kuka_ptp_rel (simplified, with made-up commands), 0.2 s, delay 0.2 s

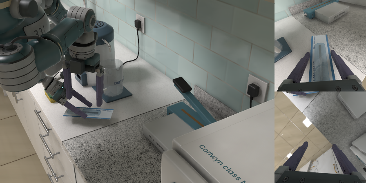R joints 90 27 -83 111 -83 96 -2, 276 -64 311, -7 2 -100, 100 -6 -7, 80. L joints 14 49 -123 106 -53 -93 -43, 135 239 52, 77 10 -63, 12 -99 0, 69. Torso joints 797. Camera 634 -807 813, -23 83 -51, 97 26 -2

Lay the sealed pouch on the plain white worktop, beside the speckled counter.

L: PTP_REL {A1 -1.51, A2 -2.21, A3 0.37, A4 -5.44, A5 0.25, A6 1.24, A7 2.86}
L: GRIP(66.9)
